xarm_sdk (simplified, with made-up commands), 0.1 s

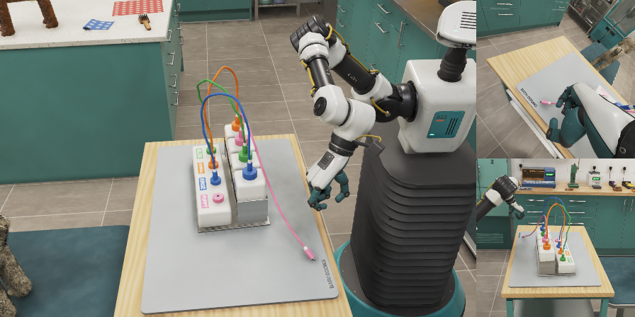R 475 -399 1004, 2 22 -98, 40 -90 -19, 13, tips 17 28 107, 17 67 108, 7 44 74, -10 41 66, -21 39 59. Base. Camera 1343 -591 1741, -82 -3 -57, -1 100 -3
arm.set_servo_cartesian([474.5, -398.7, 1003.9, -168.9, -6.3, 23.0])
arm.set_gripper_position(113)
arm.move_thumb(17.0, 27.6, 106.8)
arm.move_index(17.2, 66.9, 107.7)
arm.move_middle(6.6, 43.8, 74.1)
arm.move_ring(-9.7, 40.7, 65.9)
arm.move_little(-21.5, 39.0, 59.3)
base.move(0.0, 0.0, 0.0)

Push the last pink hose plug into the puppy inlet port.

arm.set_servo_cartesian([482.4, -420.2, 986.7, -173.7, -2.3, 29.8])
arm.move_thumb(17.0, 27.5, 106.8)
arm.move_index(17.3, 67.2, 107.9)
arm.move_middle(6.6, 43.9, 74.2)
arm.move_ring(-9.8, 40.7, 66.0)
arm.move_little(-21.5, 39.0, 58.7)
